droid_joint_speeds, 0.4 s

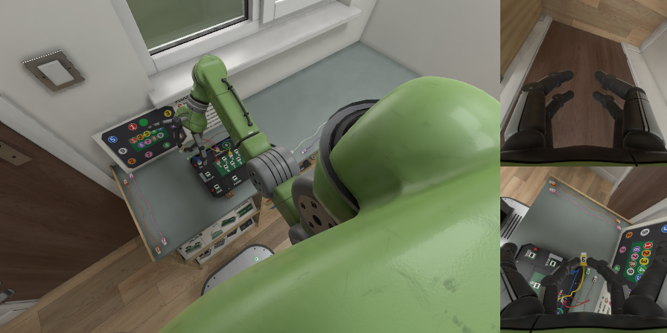R joints 5 -9 87 31 96 -142 36, 518 -81 194, -3 61 -79, 88 39 26, 126, tips 18 -98 131, 18 104 128, -18 11 146, -18 -12 147. L joints 50 -26 69 78 56 -117 -80, 426 495 147, 48 13 -87, -27 96 0, 30, tips 18 23 147, 18 -23 146, -18 -23 147, -18 23 147. Torso joints 646. Base. Camera 85 -39 735, 39 -29 -87, -60 -80 0

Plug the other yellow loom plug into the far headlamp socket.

[0.22, 0.18, 0.02, 0.22, 0.03, -0.39, -0.57, 0.00, 0.000, 0.000, 0.000, 0.000, 0.000, 0.000, 0.000, 0.000, 0.000, 0.000, 0.000, 0.000, 0.00, 0.00, 0.03, -0.01, 0.02, -0.04, 0.03, 0.76, 0.000, 0.000, 0.000, 0.000, 0.000, 0.000, 0.000, 0.000, 0.000, 0.000, 0.000, 0.000, -0.012, 0.000, 0.000, 0.000]
